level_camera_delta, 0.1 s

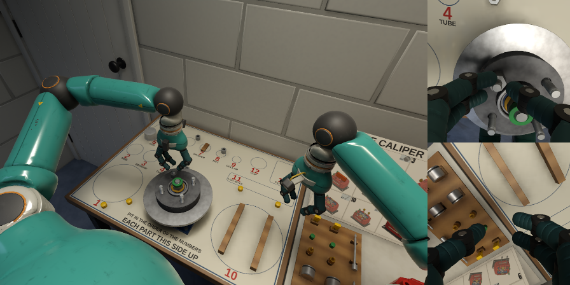R 233 499 332, 0 100 -1, -53 0 85, 28, tips 0 -23 145, 12 22 146, -12 22 146. L -97 556 498, -1 100 1, 94 1 -35, 14, tips 0 16 144, 12 -10 144, -12 -19 146. Base. Camera 710, 3 67 74, 100 -5 0

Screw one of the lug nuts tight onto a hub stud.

R500500500500500500501t500501500i500499499m500500500 L509477538500477500512t500506501i500489502m500497500 B500500500
